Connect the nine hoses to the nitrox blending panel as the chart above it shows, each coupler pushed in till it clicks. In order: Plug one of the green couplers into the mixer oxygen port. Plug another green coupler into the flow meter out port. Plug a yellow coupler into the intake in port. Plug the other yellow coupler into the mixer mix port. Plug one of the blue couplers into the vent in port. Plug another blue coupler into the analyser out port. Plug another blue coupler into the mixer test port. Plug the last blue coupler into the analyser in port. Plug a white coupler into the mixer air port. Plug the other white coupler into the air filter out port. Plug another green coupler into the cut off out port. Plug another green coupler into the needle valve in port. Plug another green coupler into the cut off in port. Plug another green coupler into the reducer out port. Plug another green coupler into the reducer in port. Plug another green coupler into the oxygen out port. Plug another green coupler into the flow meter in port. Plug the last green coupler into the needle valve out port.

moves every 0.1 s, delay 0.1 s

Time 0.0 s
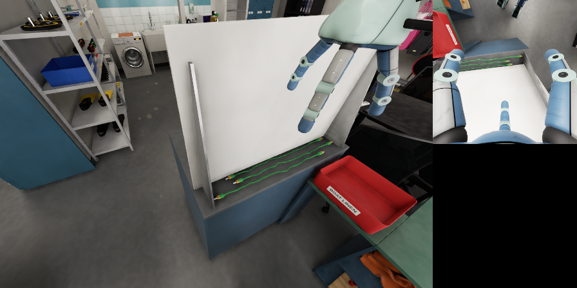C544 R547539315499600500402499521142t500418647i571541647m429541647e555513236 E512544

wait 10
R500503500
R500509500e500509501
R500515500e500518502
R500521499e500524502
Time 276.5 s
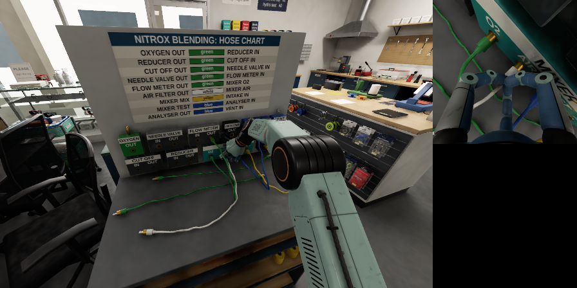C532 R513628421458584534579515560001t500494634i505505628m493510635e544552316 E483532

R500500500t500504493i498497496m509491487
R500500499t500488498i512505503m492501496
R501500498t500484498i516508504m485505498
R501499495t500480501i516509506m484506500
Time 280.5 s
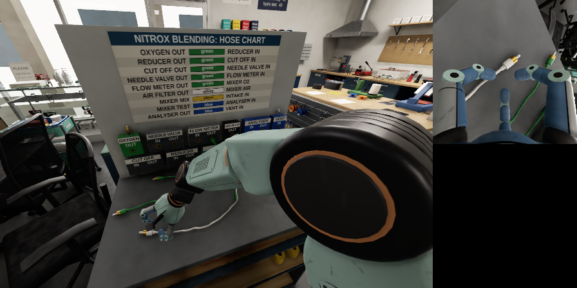C532 R451633331447585497453474584036t500474633i523513632m477513632e530527281 E483532

hold
R493506497500502501500
R486512495500503501500
R486517496
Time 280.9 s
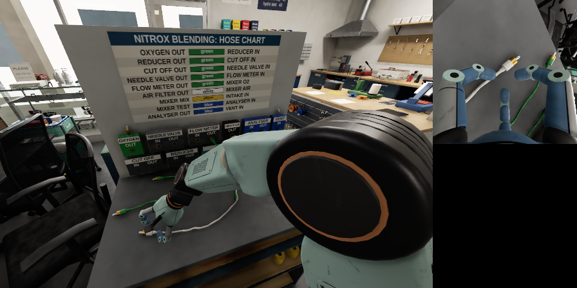C532 R449635330447585498455473585036t500474633i523513632m477513632e529527281 E483532

R490518498500501500500
R494515499
R498511499
R500506500
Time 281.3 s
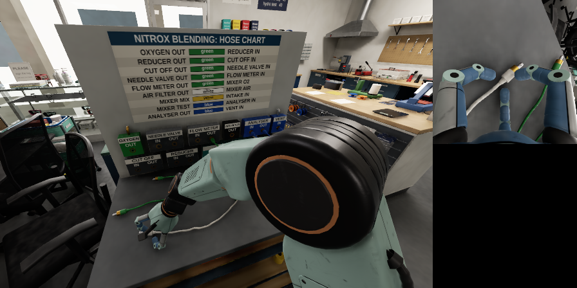C532 R446642329447585499456474586036t500474633i523513632m477513632e524531284 E483532

hold
R500502501501500500500
hold
Rt500499500
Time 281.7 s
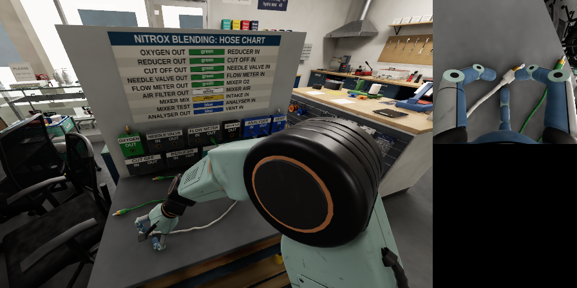C532 R446642329447585499456474586036t500475632i523513632m477513632e524531284 E483532

Rt500504500i496498500m504498500
hold
Ri496498500
Rt500503500i496498500m504498500
Rt500503500i496498500m504498500
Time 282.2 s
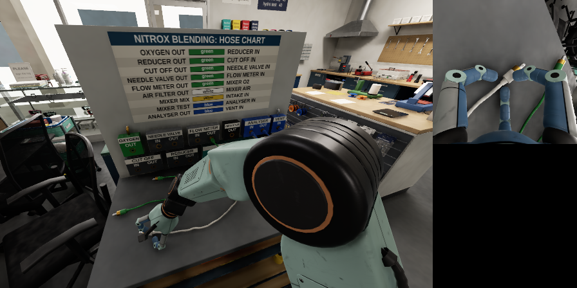C532 R446642329447585499456474586028t500478632i519511632m481511632e524531284 E483532

Rt500503500i501500500m504498500
R500502500t500503500i501500500m504498500
Rt500504500m504498500
Rt500504500m504498500
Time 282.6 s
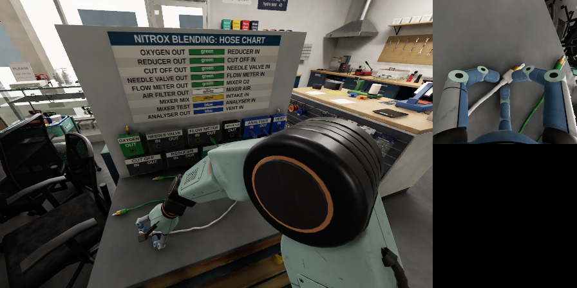C532 R446642329447585499456473586022t500482632i519511632m485509632e524531284 E483532

Rt500504500i500501501m504498500
Rt500504500m499500500
Rt500504500i500501501m499500500
Rt500504500
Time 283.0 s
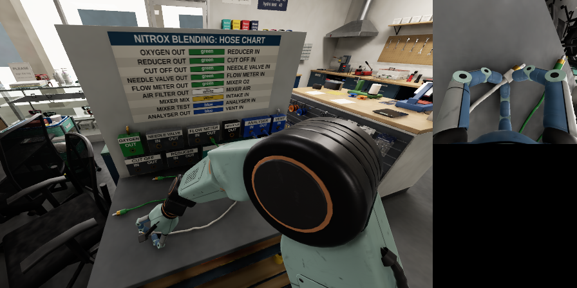C532 R446642329447585499456473586017t500487632i520511632m488507633e524531284 E483532

Rt500504500
Rt500502498i496498498m504497497
Ri495497498m505497497
Rt500502498m505497497
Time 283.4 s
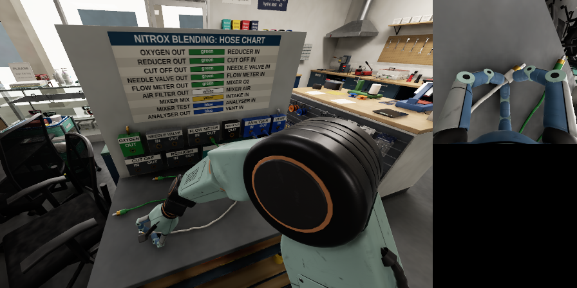C532 R446643329447585499456473586015t500490632i519511632m488507632e524531284 E483532

hold
hold
R504491500
R509481500500501500500
